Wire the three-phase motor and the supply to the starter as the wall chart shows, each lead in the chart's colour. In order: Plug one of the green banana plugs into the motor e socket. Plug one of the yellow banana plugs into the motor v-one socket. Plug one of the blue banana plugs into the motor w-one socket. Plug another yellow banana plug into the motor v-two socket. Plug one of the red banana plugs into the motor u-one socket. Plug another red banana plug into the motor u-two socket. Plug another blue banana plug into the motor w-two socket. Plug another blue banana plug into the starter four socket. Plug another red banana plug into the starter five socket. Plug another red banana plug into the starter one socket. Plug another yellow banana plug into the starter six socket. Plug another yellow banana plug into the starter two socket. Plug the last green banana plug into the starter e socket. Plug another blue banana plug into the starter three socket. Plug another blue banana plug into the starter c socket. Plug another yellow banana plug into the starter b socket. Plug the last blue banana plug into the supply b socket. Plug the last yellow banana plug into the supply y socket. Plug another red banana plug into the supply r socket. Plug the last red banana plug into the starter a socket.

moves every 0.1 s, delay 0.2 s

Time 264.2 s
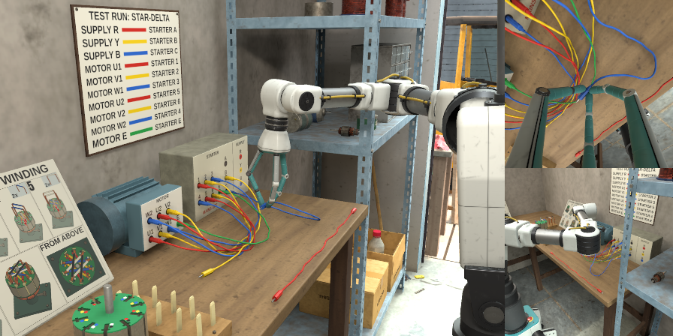C516 R509612561489599499593510466006t500486699i506504697m494504698e602545593

R512499553500527503500e527498501
R510499550500528503500
R507499547499530504500t500516494
R506500545499530504500
R504501543498531504500
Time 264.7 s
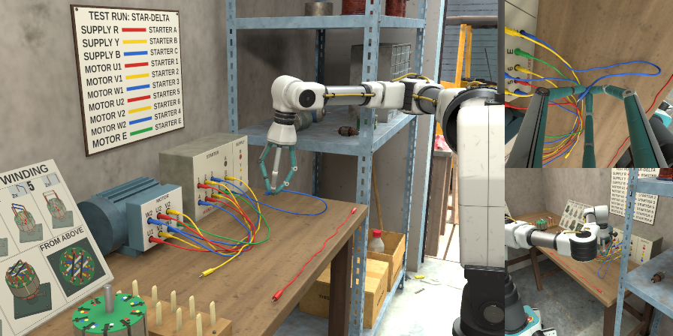C516 R514612585486599504574513434006t500486699i506504697m494504698e615545594

R502501541498531504500t500518493
R500502539498531504500
R499503538498531504500t500517494
R498504536497531505500
R495504535497532505500
